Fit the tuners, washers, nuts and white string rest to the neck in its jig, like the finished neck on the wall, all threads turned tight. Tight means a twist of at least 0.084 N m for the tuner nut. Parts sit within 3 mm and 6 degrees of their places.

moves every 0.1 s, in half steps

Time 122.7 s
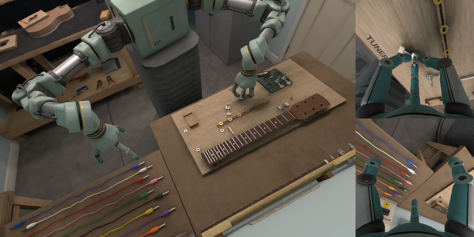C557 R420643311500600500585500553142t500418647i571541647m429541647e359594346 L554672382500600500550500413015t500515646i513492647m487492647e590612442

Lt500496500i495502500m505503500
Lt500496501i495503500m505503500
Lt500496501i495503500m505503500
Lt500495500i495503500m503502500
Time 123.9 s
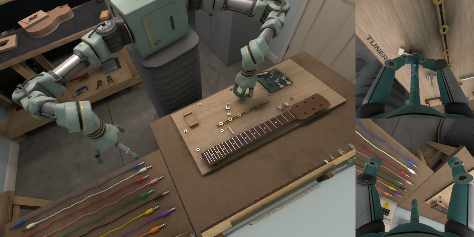C557 R420643311500600500585500553142t500418647i571541647m429541647e359594346 L554672382500600500550500413003t500510646i508495646m492496646e590612442

hold
hold
L502498504
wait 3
L504468506502490496500
L509440510504478492500
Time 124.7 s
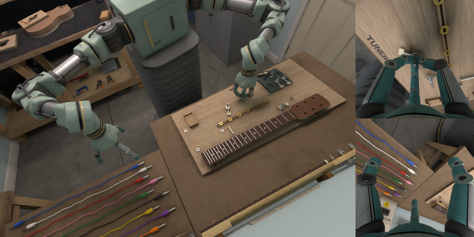C557 R420643311500600500585500553142t500418647i571541647m429541647e359594346 L554672382501600501551500414003t500510646i508495646m492496646e590611442

L533416526509460484500
L560418543515448481500
L589438563519438479500
L606462574523436479500
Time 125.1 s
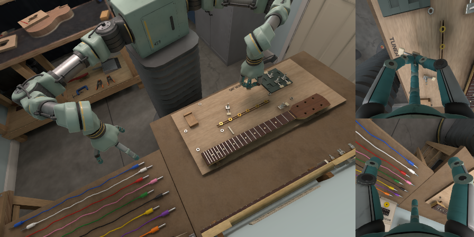C557 R420643311500600500585500553142t500418647i571541647m429541647e359594346 L563659388509599509572499431003t500510646i508495646m492496646e592601444

L614484580525436481500
L612498580525438483500
L593524565523448487500
L570546548517460489500
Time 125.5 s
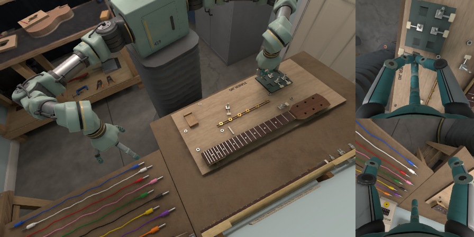C557 R420643311500600500585500553142t500418647i571541647m429541647e359594346 L582658401513595527592499461003t500510646i508495646m492496646e595596453

L539560528510476495500
L515556513
L502536506
L498516502
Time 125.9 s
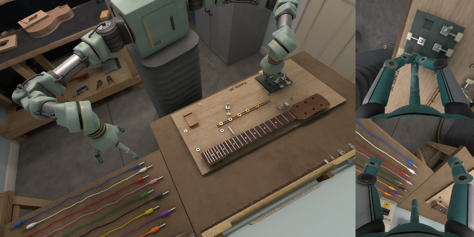C557 R420643311500600500585500553142t500418647i571541647m429541647e359594346 L587667404511594533596498471003t500510646i508495646m492496646e595602454

hold
hold
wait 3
L500504504498502498500t500490495i488508492m513507492
L498510504496502498500t500488494i484510490m516509490
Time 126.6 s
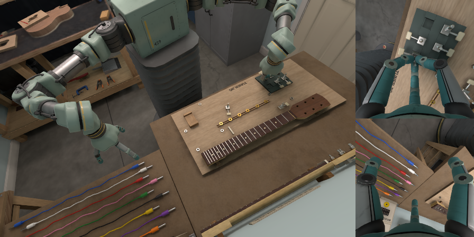C557 R420643311500600500585500553142t500418647i571541647m429541647e359594346 L587668404512594532596498471003t500510646i508495646m492496646e595602454

L498512504496502498500m516509489
L498510502t500488493
L496504500
L494500498498500500500
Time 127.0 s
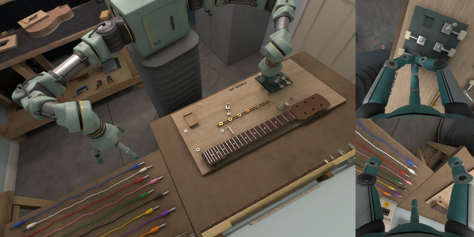C557 R420643311500600500585500553142t500418647i571541647m429541647e359594346 L586670404513594531595496470002t500510646i508496646m493496646e595604454

L494498496496500500500
L498496496494500502500
L502498500488500503500
L504498506482500507500
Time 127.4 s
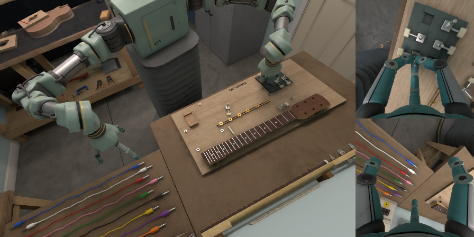C557 R420643311500600500585500553142t500418647i571541647m429541647e359594346 L586670403512595528595496470002t500510646i508496646m493496646e595604455

L505500510478500509500
L505498512478500509500
L505500512476500509500
L503500512476500509500
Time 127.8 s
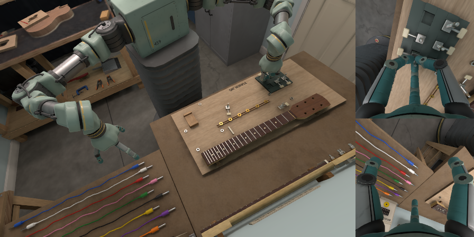C557 R420643311500600500585500553142t500418647i571541647m429541647e359594346 L586671405508599515596497471002t500510646i508496646m493496646e597606464

L503502512475500511500
L503502512478500509500
L503502510484500507500
L502502508
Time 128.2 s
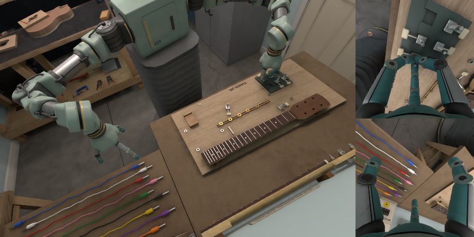C557 R420643311500600500585500553142t500418647i571541647m429541647e359594346 L587671406502600502596499471002t500510646i508496646m493496646e597608474

hold
hold
hold
Lt500494497i491505495m508505495
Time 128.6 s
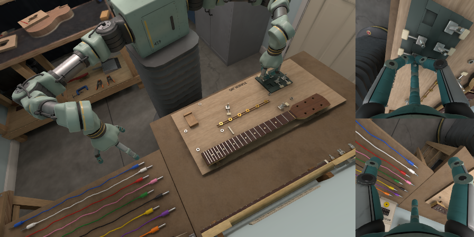C557 R420643311500600500585500553142t500418647i571541647m429541647e359594346 L587672406501600501596499471002t500510646i508496646m493496646e597609475

Lt500499500i499500500m501500500
Lt500501500i501499500m499499500
Lt500503500i502499500m498499500
Lt500504499i503499499m497498499
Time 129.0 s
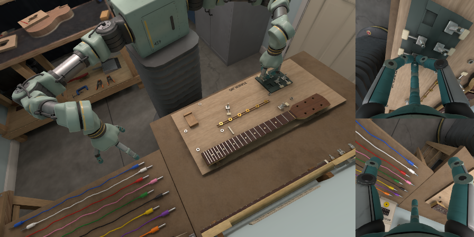C557 R420643311500600500585500553142t500418647i571541647m429541647e359594346 L587672406501600501596499471006t500512646i509494647m491495647e597609475

hold
Lt500501500i502499500m498499500
Li502499500m498499500
L498486502t500502501i503498501m497498501
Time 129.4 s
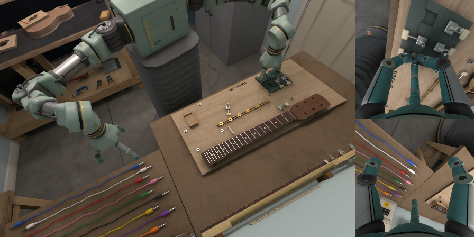C557 R420643311500600500585500553142t500418647i571541647m429541647e359594346 L587672406501600501596499471012t500514646i512493646m488493646e597609475

L500462502i503498500
L484446491500510500500m497499500
L459444474500530500500
L428460452500552500500t500501500
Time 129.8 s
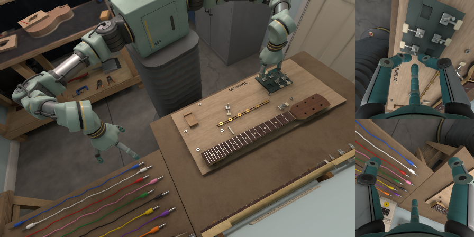C557 R420643311500600500585500553142t500418647i571541647m429541647e359594346 L583664404502600501593499462017t500516647i515492646m485492646e598606473

L409478437500564500500
L397492431500570502500
L394496428500570502500
L394498428500570502500
